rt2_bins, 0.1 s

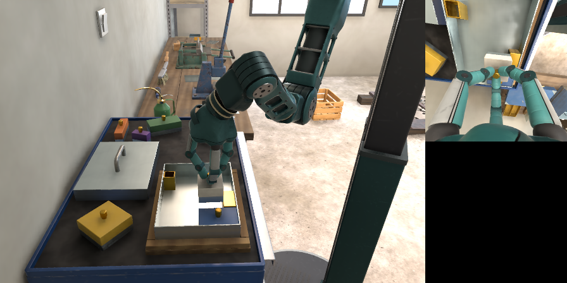R 217 423 1082, 4 3 -100, -100 -9 -4, 9, tips 0 -12 152, 12 7 152, -11 6 152. Base. Camera -39 927 1485, 39 -78 -49, -89 -45 0

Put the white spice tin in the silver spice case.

0 129 128 127 128 127 128 255 128 128 128 128 128 128 128 128 128 128 128 128
